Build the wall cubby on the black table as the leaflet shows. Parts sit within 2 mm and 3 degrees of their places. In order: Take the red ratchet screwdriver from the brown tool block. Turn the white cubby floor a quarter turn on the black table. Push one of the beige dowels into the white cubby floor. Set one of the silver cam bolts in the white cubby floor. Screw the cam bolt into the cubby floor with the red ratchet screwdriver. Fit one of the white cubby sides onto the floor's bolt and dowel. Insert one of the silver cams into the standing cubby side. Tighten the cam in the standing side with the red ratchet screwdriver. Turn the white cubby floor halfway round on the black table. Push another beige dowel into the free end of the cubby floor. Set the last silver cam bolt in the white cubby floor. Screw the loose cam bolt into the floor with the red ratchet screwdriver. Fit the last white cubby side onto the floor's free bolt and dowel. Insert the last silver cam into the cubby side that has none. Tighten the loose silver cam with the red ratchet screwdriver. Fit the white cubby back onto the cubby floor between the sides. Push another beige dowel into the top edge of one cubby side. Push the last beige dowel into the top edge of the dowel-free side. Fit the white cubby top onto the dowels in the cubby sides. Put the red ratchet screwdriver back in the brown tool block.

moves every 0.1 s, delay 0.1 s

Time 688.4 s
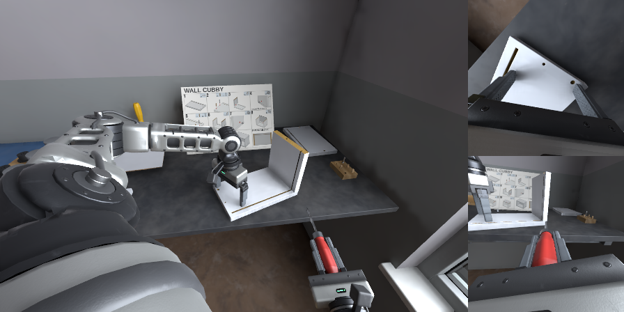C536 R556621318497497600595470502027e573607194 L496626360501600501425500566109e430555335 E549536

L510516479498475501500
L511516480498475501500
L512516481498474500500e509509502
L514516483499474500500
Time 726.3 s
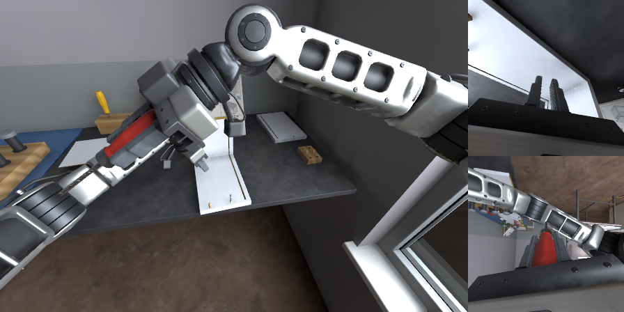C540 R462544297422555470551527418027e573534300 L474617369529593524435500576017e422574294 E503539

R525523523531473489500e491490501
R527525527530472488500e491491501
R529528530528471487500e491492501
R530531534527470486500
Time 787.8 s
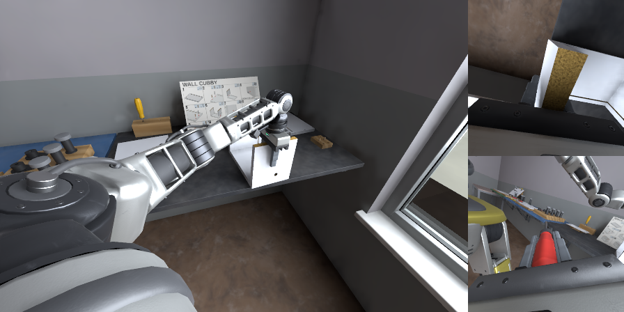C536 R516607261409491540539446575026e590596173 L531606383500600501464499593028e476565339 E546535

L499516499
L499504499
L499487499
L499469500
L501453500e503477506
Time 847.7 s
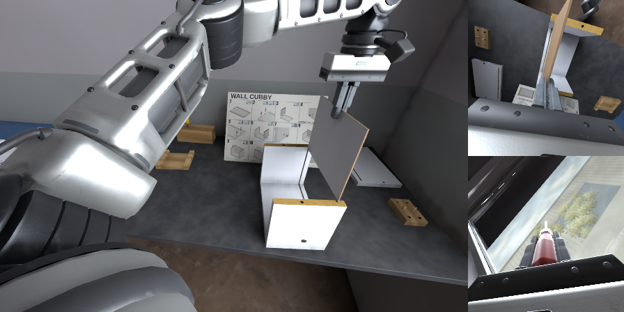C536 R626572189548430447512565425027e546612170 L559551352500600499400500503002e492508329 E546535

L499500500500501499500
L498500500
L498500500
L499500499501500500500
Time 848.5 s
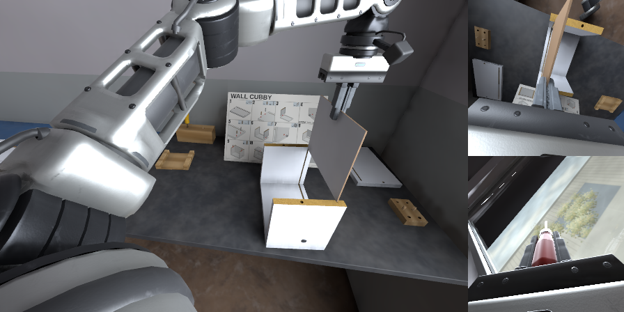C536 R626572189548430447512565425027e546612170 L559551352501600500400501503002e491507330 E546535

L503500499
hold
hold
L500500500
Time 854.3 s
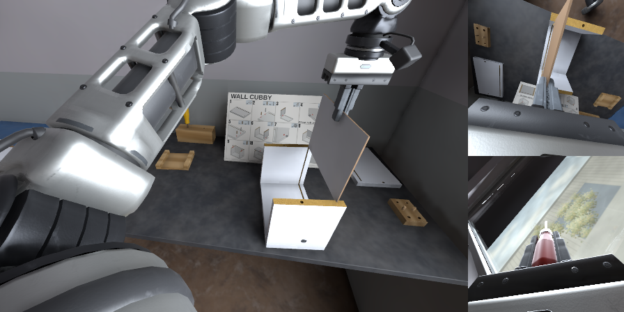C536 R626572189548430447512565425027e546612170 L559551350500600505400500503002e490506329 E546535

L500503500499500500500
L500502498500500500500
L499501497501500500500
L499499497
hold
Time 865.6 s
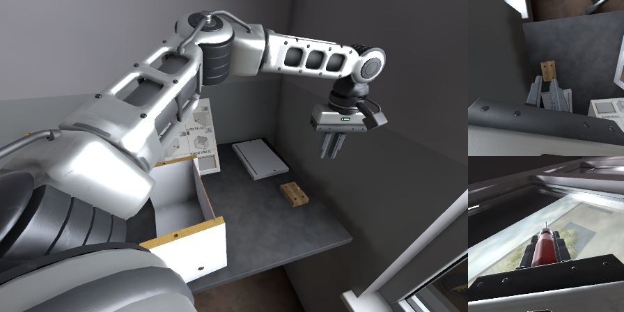C536 R614571197548430447511564424027e539613173 L559577350501600504400500503016e488515334 E546535

L492534514499500500500
L489549521498500500500
L487555523498501500500e496526508
L486558524
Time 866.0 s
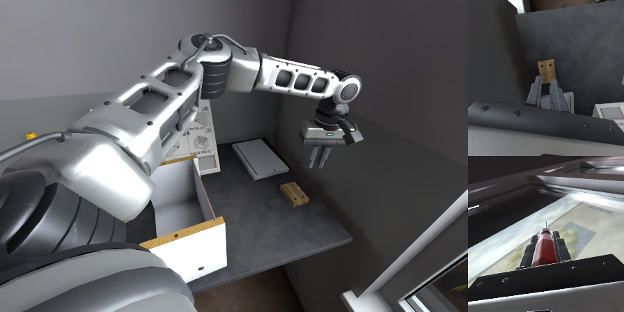C536 R614571197548430447511564424027e539613173 L557589355500600503400500503016e487521336 E546535

L487557524499501500500
L489549521498500500500
L491537516499500500500
L496520508
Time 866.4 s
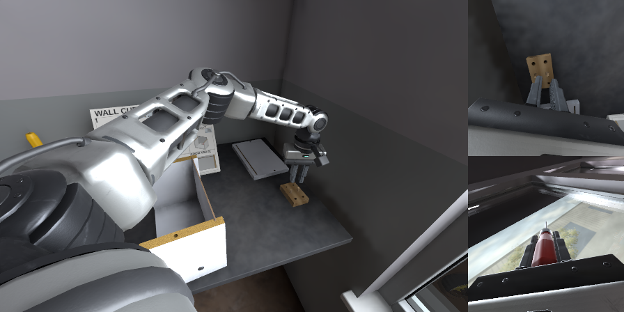C536 R614571197548430447511564424027e539613173 L551612365500600500400500504016e487535339 E546535

hold
L500500500500500500500
hold
L500501500
L500509500
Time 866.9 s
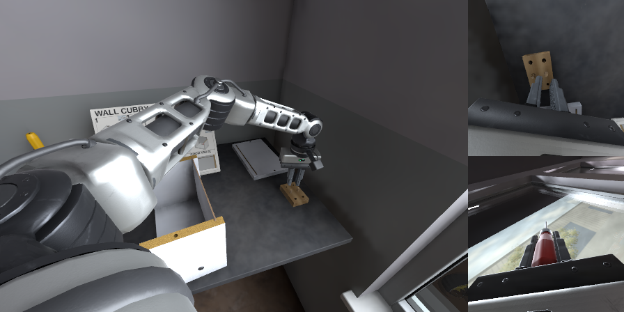C536 R614571197548430447511564424027e539613173 L550618367500600500400500504016e488538339 E546535

L500517500
L500518500
L500515500
L500512500e504503498
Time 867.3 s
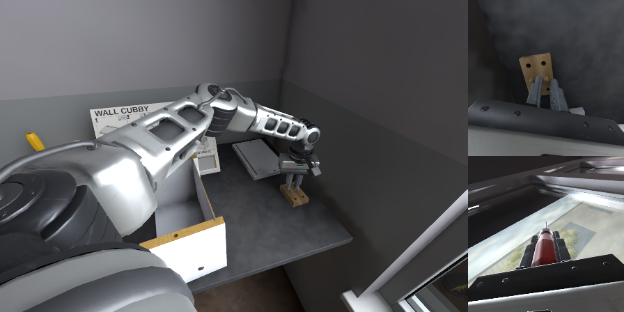C536 R614571197548430447511564424027e539613173 L550624367500600500400500504016e489541338 E546535

L500511500
L500506501
L500503500
hold
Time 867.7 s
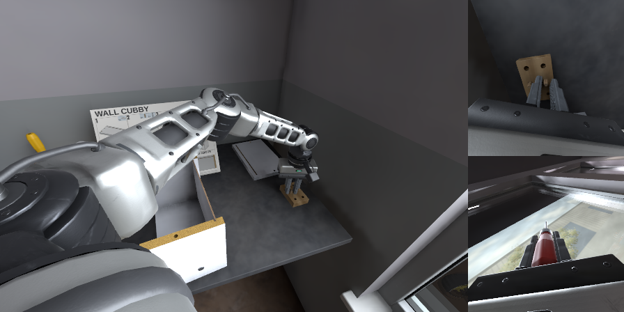C536 R614571197548430447511564424027e539613173 L549628367500600500400500504016e490544338 E546535

L500500499500500500484
L500500500
hold
hold
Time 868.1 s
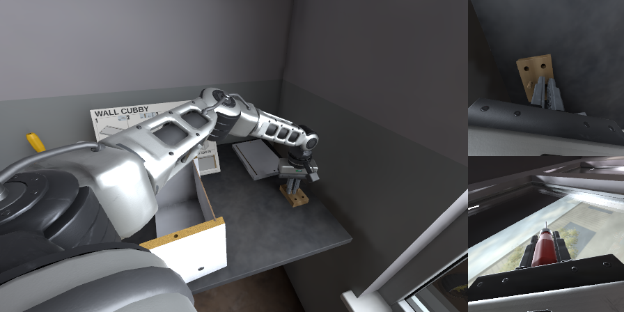C536 R614571197548430447511564424027e539613173 L550628367500600500400500504006e490544338 E546535

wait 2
L500493500
L500486500
L500478500
L498475500500502500500
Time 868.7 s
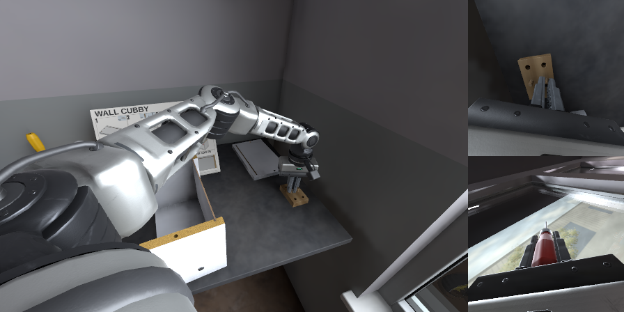C536 R614571197548430447511564424027e539613173 L550626367500600500400500504006e489542338 E546535

L493476501500512497500
L486479502501524494500
L479482502502533491500e456486509
L475483500503539489500
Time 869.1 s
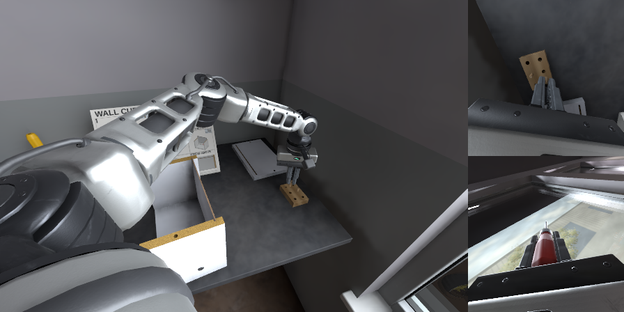C536 R614571197548430447511564424027e539613173 L547615367504600501403504522006e481536341 E546535

L472483498505541489500
L470481497506540489500
L467479495508540490500
L465478493509539490500e443499491
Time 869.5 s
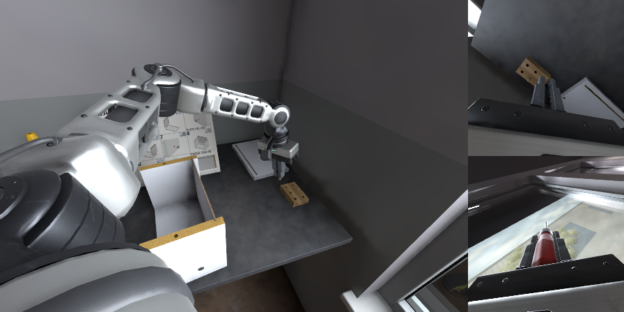C536 R614571197548430447511564424027e539613173 L535607366521598500432514572006e459533342 E546535

L463478490511538490500e442502486
L461477488512537491500e443504481
L458476487512536493500
L456475486513535494500
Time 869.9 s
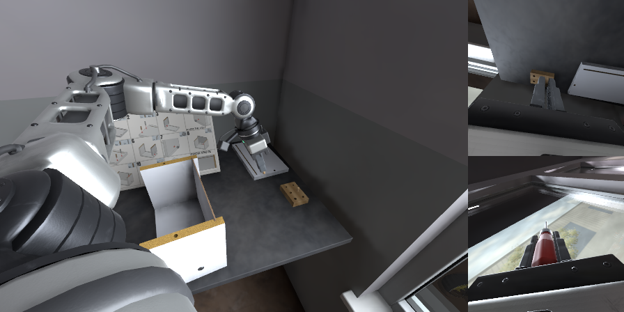C536 R614571197548430447511564424027e539613173 L522599363534594500476508597006e434534336 E546535

L453475486514534495500
L450474485514533497500
L446474483514533500500
L442474483514533502500
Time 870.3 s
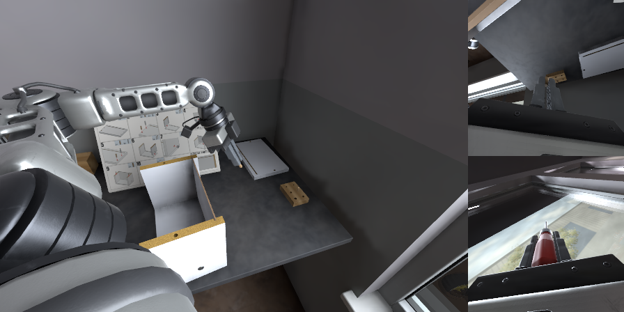C536 R614570197548430447511564424027e539613173 L500586356542591500532485594006e413541323 E546535

L437477485513532507500
L433480489511530512500
L430487498508527518500
L430495507506524523500
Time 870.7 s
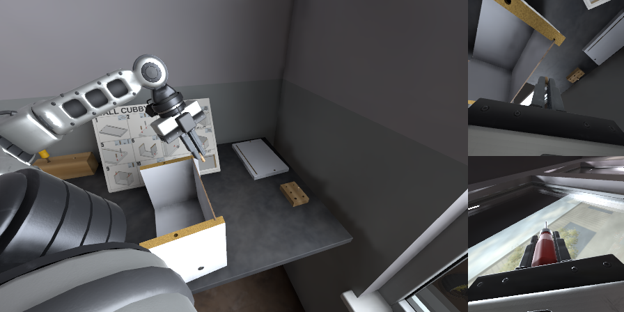C536 R614570197548430447511564424027e539613173 L474576349534594500571474565006e401549308 E546535

L444504516503516524500e498487499
L463509520501508520500e502479507
L482507515501503513500
L494503506500501505500
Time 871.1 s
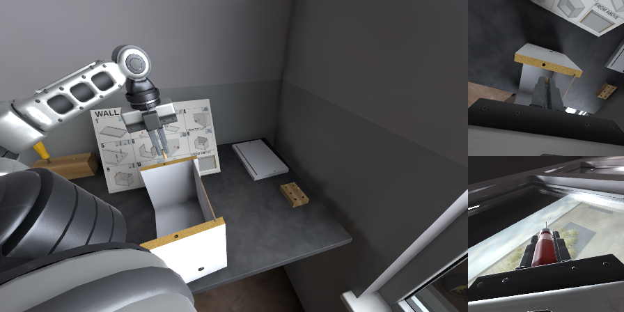C536 R614571197548430447512564424027e539613173 L452577353508600500589493545006e400546306 E546535

hold
L500501500500500500500
hold
L500501500
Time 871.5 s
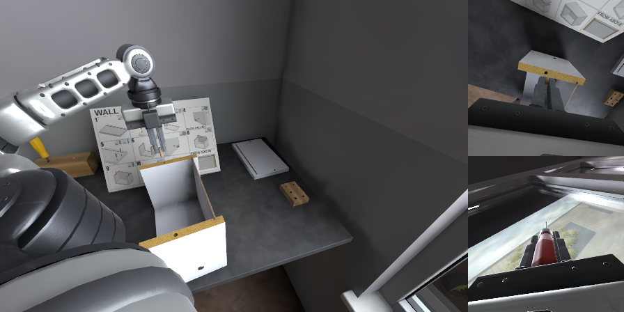C536 R614570197548430447511565424027e539613173 L449577355500600500590500543006e400544307 E546535

L500507500
L500513500
L500512501
L500509501
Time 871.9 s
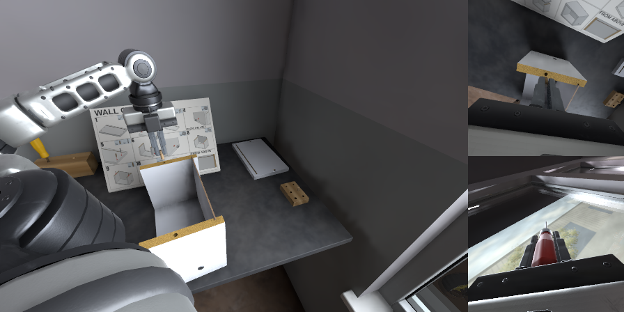C536 R614570197548430447511565424027e539613173 L449580355500600500590500543006e400544306 E546535

L500506500
L500505500
L500505500
L500505500
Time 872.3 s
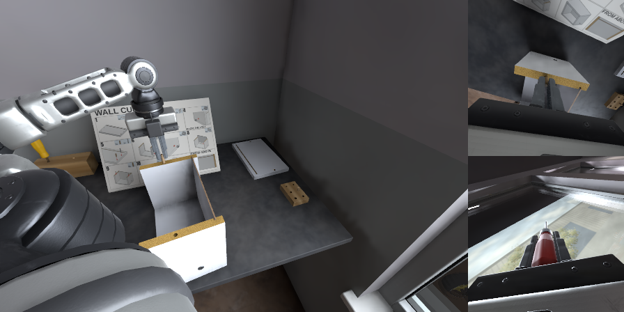C536 R614570197548430447511564424027e539613173 L449583355500600500590500543006e399543306 E546535

hold
hold
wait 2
L501501500500500500511
hold
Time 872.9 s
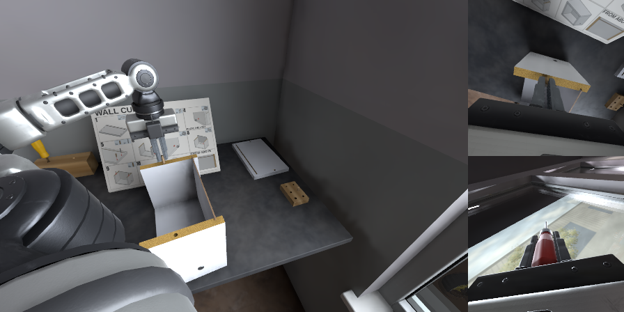C536 R614570197548430447511565424027e539613173 L449584356500600500590500543006e399543306 E546535

hold
hold
L499499500
L499492500
L499485500
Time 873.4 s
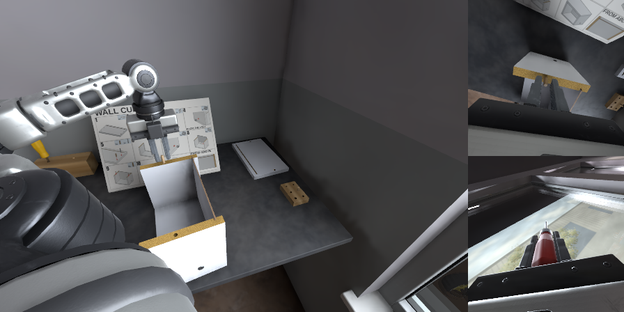C536 R614570197548430447511564424027e539613173 L449584355500600500590500543017e399543305 E546535

L500488499
hold
hold
L500500501500500500483
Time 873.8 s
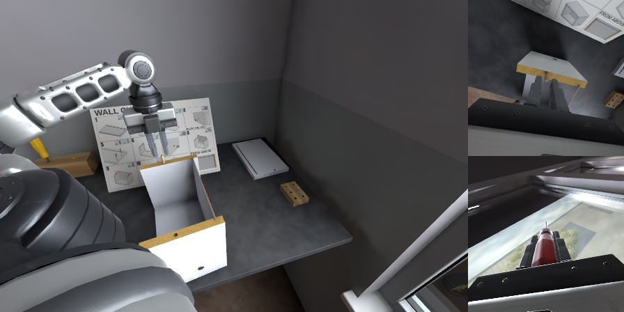C536 R614570197548430447511565424027e539613173 L449580355500600500590500543017e400543306 E546535

hold
L500500500
hold
L500501500
L500506500
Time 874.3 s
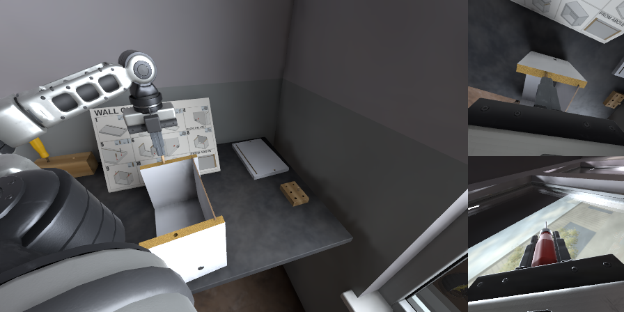C536 R614570197548430447511564424027e539613173 L449580355500600500590500543000e400543306 E546535

L500512500
L500515500
L500518500
L500522500
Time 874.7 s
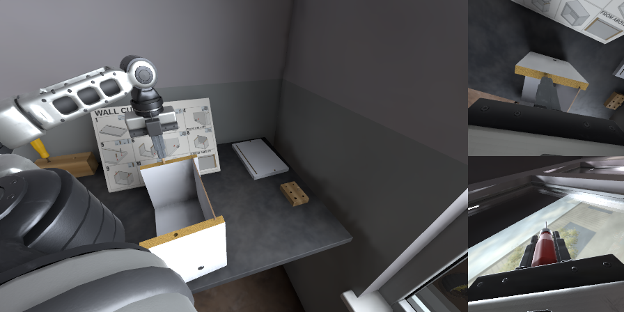C536 R614570197548430447511565425027e539613173 L449582356500600501590500543000e399543306 E546535

L499523500
L499521500
hold
hold
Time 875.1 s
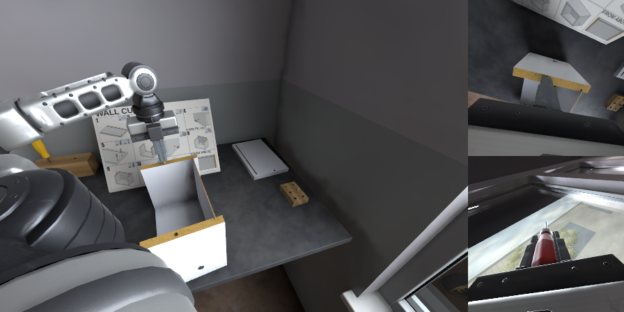C536 R614571197548430447511565425027e539613174 L449585356500600502590499543000e399543306 E546535

hold
L500520500e500504499
L500522500
hold
hold
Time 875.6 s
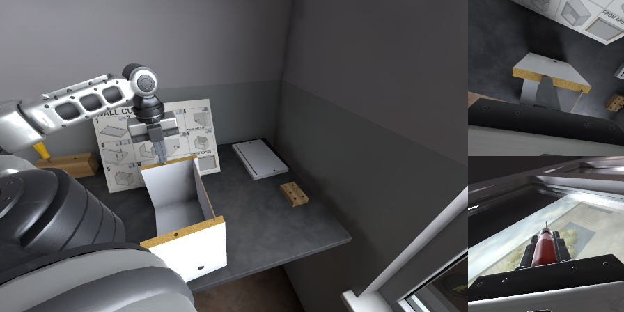C536 R614571198548430447511565425027e539613174 L449586356500600502590499543000e399544306 E546535

hold
L500511500
L500499500
L500479498
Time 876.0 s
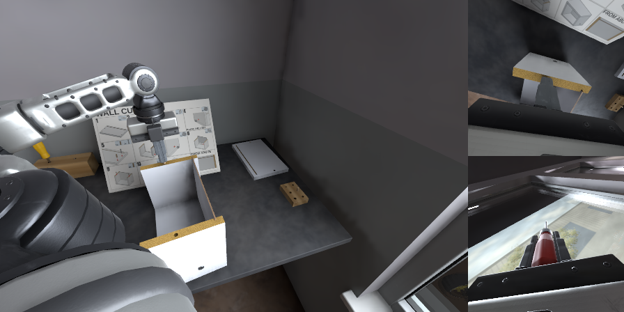C536 R614571197548430447511565425027e539613173 L449585356500600501590500543000e399544305 E546535

L502461493501501499500
L510460475505505497500e495492492
Re500497500 L520471459508510496517e488487480
Re500500500 L534478457510512496500e494484490
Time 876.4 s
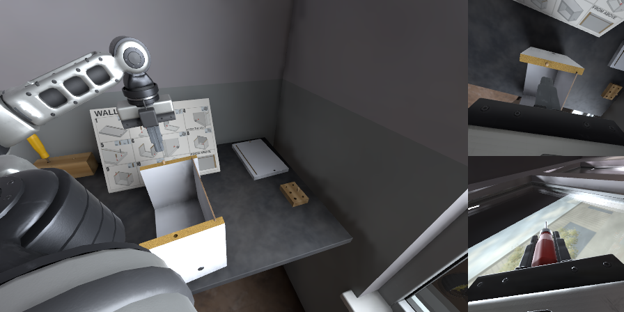C536 R614571197548430447511564424027e539613173 L452572349502600505592496538000e399543305 E546535

L549481465510513497500e509489514
L560485477508514498500e525494540
L565489487507515499500
L568494496506515500500
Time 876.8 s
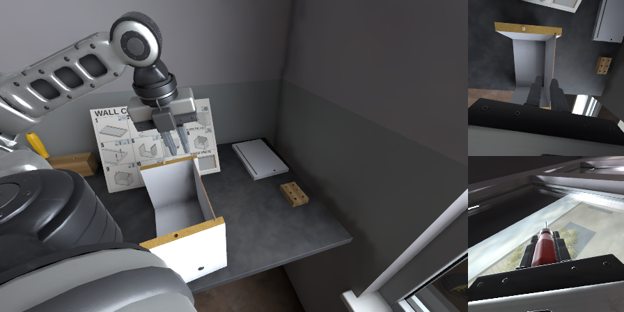C536 R614570197548430447511565424027e539613173 L470565337507598517597489522017e402538310 E546535

L568499501505515500500
L567506507505516501500
L566512512504517501500e560501533
L564518516503517502500e555501524
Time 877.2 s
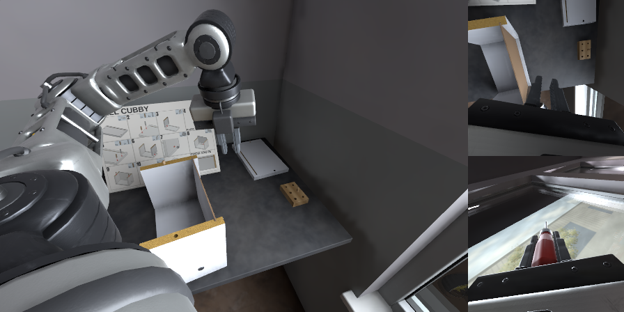C536 R614571197548430447511565424027e539613173 L502565338511597523599490495017e426538332 E546535

L561523519503517502500
L557529522503517502500
L553534524502517502500
L548539526502517502500
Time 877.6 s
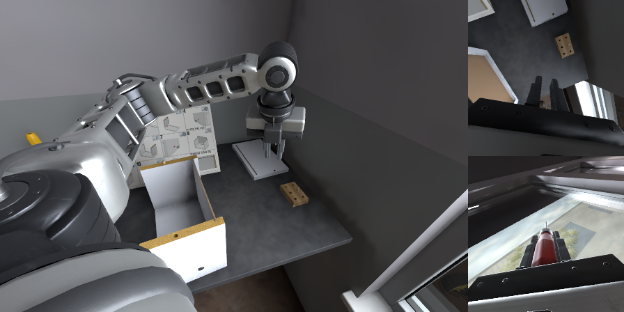C536 R614571197548430447511565424027e539613173 L524573345513596523596494474017e448540341 E546535

L544543528501517502500
L539547529501516501500
L535550529501515501500
L530553529501514501500
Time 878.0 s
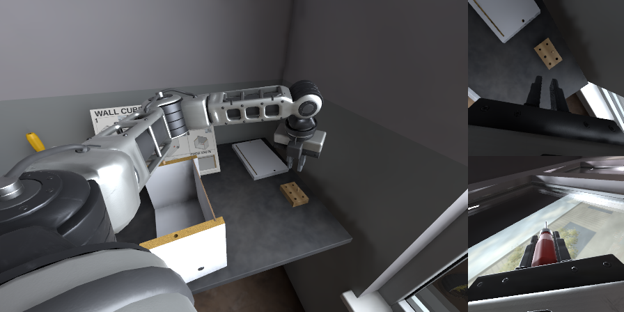C536 R614571197548430447511565424027e539613173 L544591356515597521587497451017e464547342 E546535

L526553529501514502500
L519546526501512501500
L513536520501509501500
L506521512
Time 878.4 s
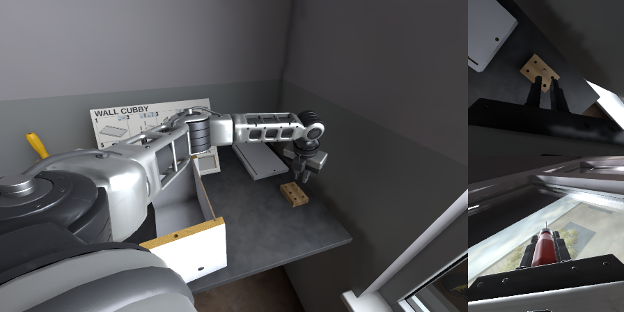C536 R614571197548430447511565424027e539613173 L556614367516597517575499434017e476555340 E546535

hold
L499500503
hold
hold
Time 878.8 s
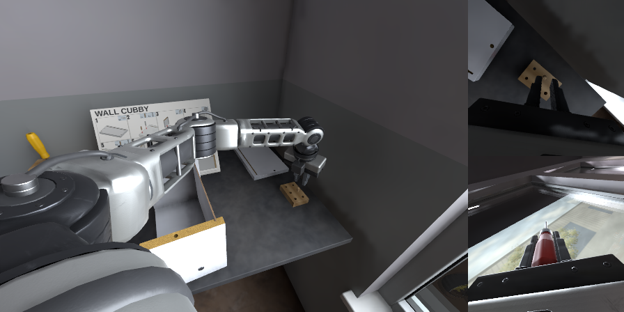C536 R614571197548430447511564424027e539613173 L557617369516597518574500432017e479557339 E546535

hold
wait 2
L500500501
hold
hold
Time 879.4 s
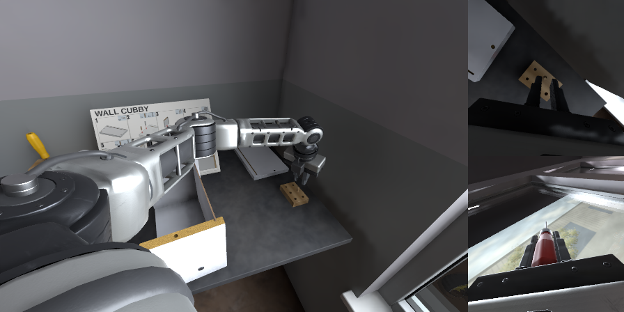C536 R614571197548430447511564424027e539613173 L557617370516597518574500432017e479557339 E546535

hold
L500509500
L500518500
L499520500
L500515500
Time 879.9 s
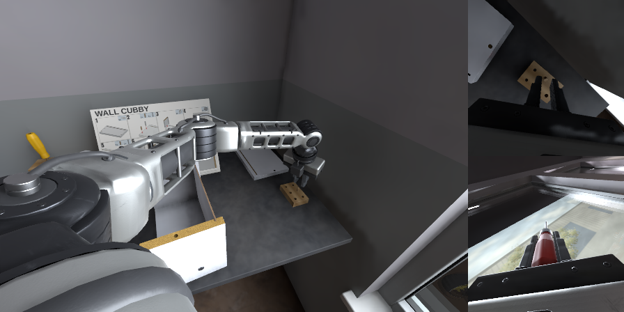C536 R614571197548430447511565424027e539613173 L557621370516597518574500433017e480559339 E546535

L500512500
L500511500
L500507500
hold
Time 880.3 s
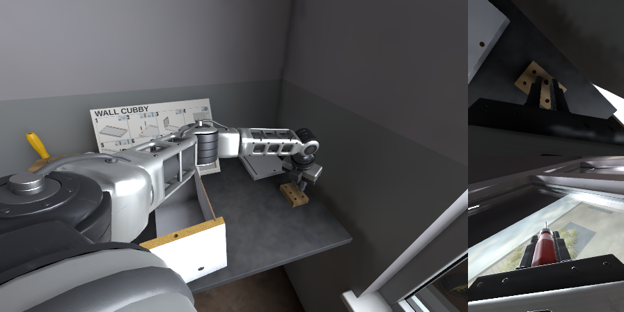C536 R614571197548430447511564424027e539613173 L557626370516597518574500433017e480561338 E546535

hold
L500500500500500500483
hold
hold
hold
